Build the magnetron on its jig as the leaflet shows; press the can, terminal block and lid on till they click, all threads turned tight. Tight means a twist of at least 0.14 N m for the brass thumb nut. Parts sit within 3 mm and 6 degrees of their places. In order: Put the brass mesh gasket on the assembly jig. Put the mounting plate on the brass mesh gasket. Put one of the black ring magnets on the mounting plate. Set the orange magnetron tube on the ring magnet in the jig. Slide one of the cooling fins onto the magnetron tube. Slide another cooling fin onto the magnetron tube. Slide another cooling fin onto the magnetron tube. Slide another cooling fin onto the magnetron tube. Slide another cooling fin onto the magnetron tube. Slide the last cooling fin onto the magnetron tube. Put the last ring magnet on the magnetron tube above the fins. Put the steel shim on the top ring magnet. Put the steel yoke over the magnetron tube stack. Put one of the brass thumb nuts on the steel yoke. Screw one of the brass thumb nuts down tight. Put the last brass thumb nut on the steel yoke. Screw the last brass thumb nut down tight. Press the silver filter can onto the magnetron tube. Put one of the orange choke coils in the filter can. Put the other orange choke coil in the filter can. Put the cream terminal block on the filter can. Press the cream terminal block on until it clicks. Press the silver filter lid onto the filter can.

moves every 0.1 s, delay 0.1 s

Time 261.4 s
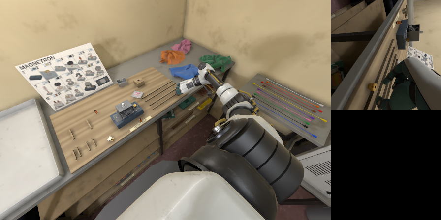C553 R528655411461575554420500441016t515525625i515569625m507543574r490540566l479539559e572594326 E459553

R497515496500500501500
R499511498
R500505498
hold
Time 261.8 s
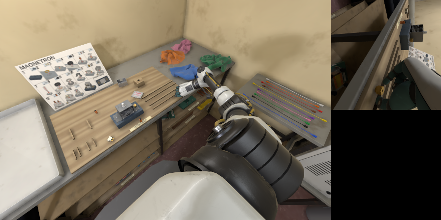C553 R527661411460574554420499441016t515525625i515569625m507543574r490540566l479539559e569596327 E459553

R499498498
hold
hold
Rt500506500i500495500
hold
